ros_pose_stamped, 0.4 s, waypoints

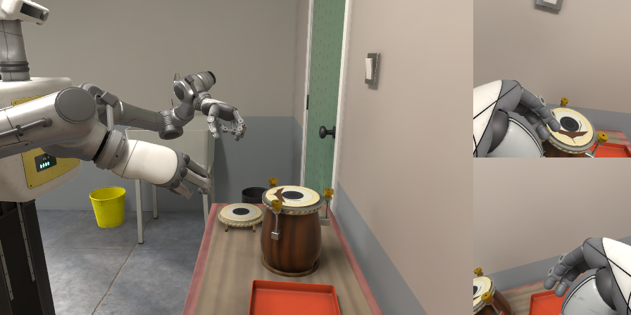R 544 -206 364, 22 71 -66, 96 -29 0, 43, tips 14 21 134, 26 80 135, 6 80 135, -11 43 72. L 545 198 364, 22 -71 -67, -96 -29 -1, 43, tips 14 -21 134, 26 -80 135, 6 -80 135, -11 -44 71. Base. Camera 729 -807 595, -15 95 -28, 99 15 -1
right_pose: {position: {x: 0.5435, y: -0.2063, z: 0.3640}, orientation: {x: -0.733, y: -0.543, z: -0.331, w: 0.242}}
right_gripper: {position: 0.0429}
right_thumb: {thumb_x: 0.0138, thumb_y: 0.0212, thumb_z: 0.1339}
right_index: {index_x: 0.0257, index_y: 0.0801, index_z: 0.1353}
right_middle: {middle_x: 0.0064, middle_y: 0.0805, middle_z: 0.1349}
right_ring: {ring_x: -0.0108, ring_y: 0.0435, ring_z: 0.0717}
left_pose: {position: {x: 0.5448, y: 0.1976, z: 0.3643}, orientation: {x: 0.733, y: -0.545, z: 0.330, w: 0.239}}
left_gripper: {position: 0.0428}
left_thumb: {thumb_x: 0.0137, thumb_y: -0.0211, thumb_z: 0.1339}
left_index: {index_x: 0.0255, index_y: -0.0804, index_z: 0.1353}
left_middle: {middle_x: 0.0064, middle_y: -0.0797, middle_z: 0.1349}
left_ring: {ring_x: -0.0108, ring_y: -0.0436, ring_z: 0.0711}
base: {forward: 0.0000, left: 0.0000, turn_left: 0.000}

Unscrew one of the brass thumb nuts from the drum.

right_pose: {position: {x: 0.5494, y: -0.2034, z: 0.3614}, orientation: {x: -0.734, y: -0.543, z: -0.329, w: 0.243}}
right_gripper: {position: 0.0424}
right_thumb: {thumb_x: 0.0137, thumb_y: 0.0219, thumb_z: 0.1338}
right_index: {index_x: 0.0257, index_y: 0.0802, index_z: 0.1353}
right_middle: {middle_x: 0.0064, middle_y: 0.0805, middle_z: 0.1348}
right_ring: {ring_x: -0.0108, ring_y: 0.0441, ring_z: 0.0712}
left_pose: {position: {x: 0.5508, y: 0.2003, z: 0.3607}, orientation: {x: 0.733, y: -0.544, z: 0.329, w: 0.241}}
left_gripper: {position: 0.0431}
left_thumb: {thumb_x: 0.0138, thumb_y: -0.0215, thumb_z: 0.1348}
left_index: {index_x: 0.0255, index_y: -0.0801, index_z: 0.1346}
left_middle: {middle_x: 0.0063, middle_y: -0.0799, middle_z: 0.1349}
left_ring: {ring_x: -0.0108, ring_y: -0.0430, ring_z: 0.0710}
base: {forward: 0.0812, left: 0.0317, turn_left: 0.062}
